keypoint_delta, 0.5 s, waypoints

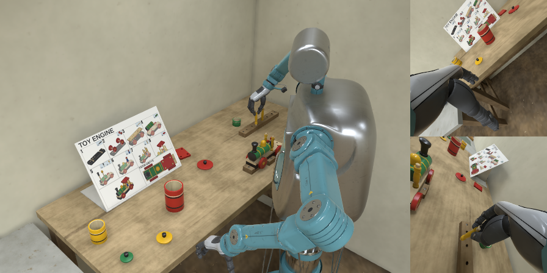R 255 965 1776, 0 100 1, -97 0 -26, 4, tips 14 38 124, 22 60 126, 4 55 125. L 28 984 834, 0 100 0, 76 1 -65, 96, tips 15 12 123, 21 -106 124, 4 -106 125. Base. Camera 1092, 0 53 85, 100 1 0

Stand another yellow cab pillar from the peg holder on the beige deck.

R531483383494501498503501499t502506498i499495498m500499500 L500500500501500501500500500 B500500500
